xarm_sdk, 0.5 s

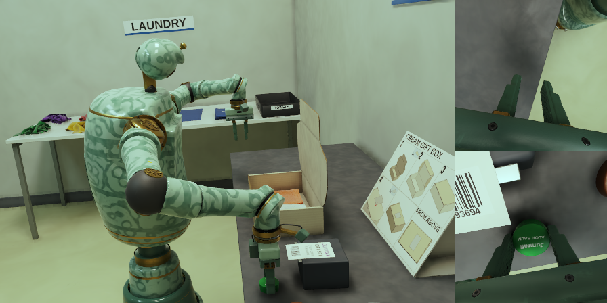R 370 -430 18, -1 0 -100, -1 -100 0, 48. L 348 353 198, 0 -1 -100, -100 0 0, 30. Base. Camera 300 -1398 638, -1 96 -27, 100 -2 -8
right.set_servo_cartesian([370.2, -430.3, 17.5, 179.9, 0.6, -0.5])
right.set_gripper_position(370)
left.set_servo_cartesian([348.0, 352.7, 197.8, 180.0, -0.5, -90.1])
left.set_gripper_position(229)
base.move(0.0, 0.0, 0.0)

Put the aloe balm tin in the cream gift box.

right.set_servo_cartesian([368.6, -424.8, 80.3, 179.6, 0.8, -0.1])
right.set_gripper_position(325)
left.set_servo_cartesian([348.0, 352.8, 197.8, 180.0, -0.5, -90.1])
base.move(0.0, 0.1, 0.0)
